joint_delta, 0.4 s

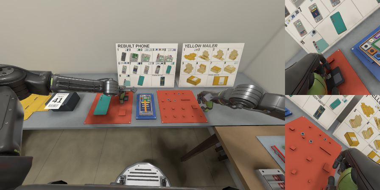R joints 117 80 -123 128 -120 58 -124, 426 -310 62, 0 0 -100, 100 4 0, 10, tips 17 30 106, 18 65 107, 6 43 75, -10 40 66, -21 39 59. L joints 100 37 -118 109 48 -59 89, 523 137 5, 2 0 -100, -100 1 -2, 30, tips 16 -16 107, 16 -78 107, 6 -44 74, -10 -40 66, -22 -39 60. Torso joints 322. Base. Camera 102 1 487, 69 2 -73, 3 -100 0

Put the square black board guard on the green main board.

R500500500500500500500501t500500500i500500500m500500500r500500499l500500500 L494500499499493502504496t500495499i500505500m500500500r500499499l500500500 B500500500
